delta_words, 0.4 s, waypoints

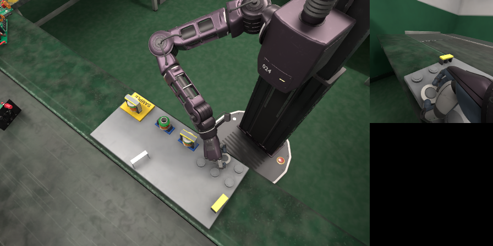R 145 843 318, 54 84 -6, -12 0 -99, 22, tips 13 15 91, 14 62 91, 5 37 61, -8 34 54, -18 33 49. Base. Camera 1617, 0 87 48, 100 0 0

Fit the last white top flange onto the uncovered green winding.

R up 3 near 1 close 15t500504499i500495499m500500496r500500497l500500497 B500500500
